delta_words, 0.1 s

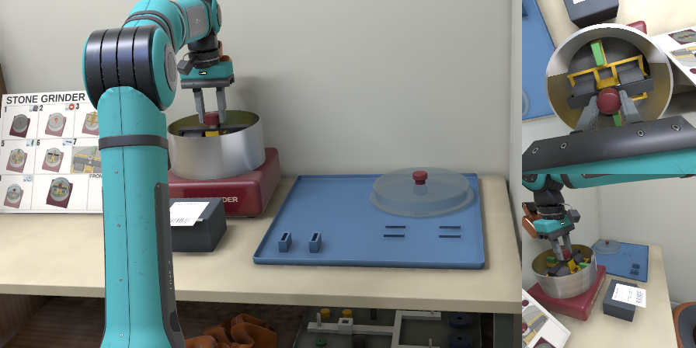R -154 405 1535, 0 100 0, -97 0 24, 37. Camera 1369, -4 34 94, 99 11 0

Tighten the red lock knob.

R right 1 cw 36 close 10
